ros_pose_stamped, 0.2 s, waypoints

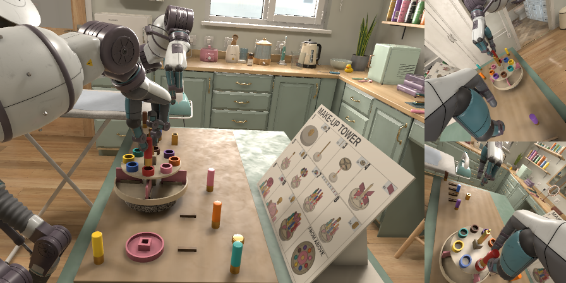R 626 -90 1039, 1 2 -100, 37 93 2, 6, tips 21 38 153, 24 73 155, 9 56 79. L 567 227 1060, 0 0 -100, -39 92 1, 19, tips 21 -30 153, 23 -86 155, 9 -54 93. Camera 907 -739 1343, -19 90 -39, 97 23 7
right_pose: {position: {x: 0.6255, y: -0.0902, z: 1.0387}, orientation: {x: 0.188, y: 0.982, z: 0.011, w: 0.002}}
right_gripper: {position: 0.0056}
right_thumb: {thumb_x: 0.0211, thumb_y: 0.0383, thumb_z: 0.1526}
right_index: {index_x: 0.0243, index_y: 0.0727, index_z: 0.1547}
right_middle: {middle_x: 0.0088, middle_y: 0.0560, middle_z: 0.0786}
left_pose: {position: {x: 0.5672, y: 0.2275, z: 1.0601}, orientation: {x: 0.200, y: -0.980, z: -0.002, w: 0.002}}
left_gripper: {position: 0.0194}
left_thumb: {thumb_x: 0.0215, thumb_y: -0.0302, thumb_z: 0.1532}
left_index: {index_x: 0.0226, index_y: -0.0856, index_z: 0.1548}
left_middle: {middle_x: 0.0087, middle_y: -0.0544, middle_z: 0.0928}

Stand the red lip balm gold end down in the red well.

right_pose: {position: {x: 0.6255, y: -0.0902, z: 1.0201}, orientation: {x: 0.188, y: 0.982, z: 0.014, w: -0.001}}
right_gripper: {position: 0.0000}
right_thumb: {thumb_x: 0.0217, thumb_y: 0.0393, thumb_z: 0.1521}
right_index: {index_x: 0.0243, index_y: 0.0722, index_z: 0.1542}
right_middle: {middle_x: 0.0088, middle_y: 0.0560, middle_z: 0.0785}
left_pose: {position: {x: 0.5675, y: 0.2276, z: 1.0599}, orientation: {x: 0.193, y: -0.981, z: -0.002, w: 0.001}}
left_thumb: {thumb_x: 0.0216, thumb_y: -0.0300, thumb_z: 0.1532}
left_index: {index_x: 0.0225, index_y: -0.0860, index_z: 0.1548}
left_middle: {middle_x: 0.0087, middle_y: -0.0543, middle_z: 0.0925}
